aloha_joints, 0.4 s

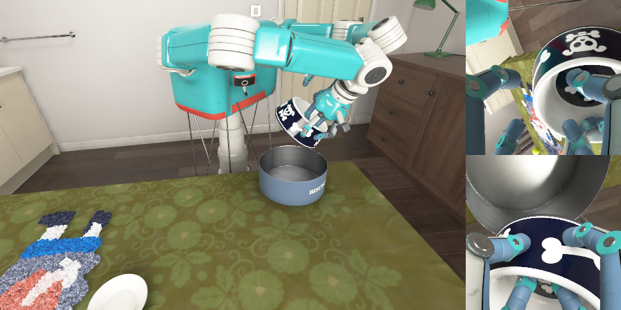R joints 96 39 -93 73 -51 97 53, 441 -152 931, -53 1 -85, -85 7 53, 19, tips 0 -24 122, 31 0 123, 0 8 123, -7 0 123. L joints 91 18 -66 59 -43 93 127, 397 -66 1016, -67 -42 -61, 15 73 -66, 57, tips 0 36 123, 35 0 123, 0 -35 123, -35 0 123. Torso joints 392. Camera 693 -745 1235, -58 63 -52, 76 65 -7
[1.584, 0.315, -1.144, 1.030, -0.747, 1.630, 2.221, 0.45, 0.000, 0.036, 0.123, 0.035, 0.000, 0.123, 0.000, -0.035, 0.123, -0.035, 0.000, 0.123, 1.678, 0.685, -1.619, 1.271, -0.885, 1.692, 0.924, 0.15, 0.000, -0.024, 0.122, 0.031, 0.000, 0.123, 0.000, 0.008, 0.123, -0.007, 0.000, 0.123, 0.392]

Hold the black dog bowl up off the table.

[1.633, 0.263, -1.116, 1.001, -0.858, 1.696, 1.845, 0.45, 0.000, 0.036, 0.124, 0.036, 0.000, 0.123, 0.000, -0.036, 0.123, -0.036, 0.000, 0.123, 1.678, 0.685, -1.617, 1.268, -0.882, 1.695, 0.921, 0.04, 0.000, 0.001, 0.108, -0.005, 0.000, 0.104, -0.001, -0.027, 0.091, 0.027, 0.000, 0.092, 0.392]
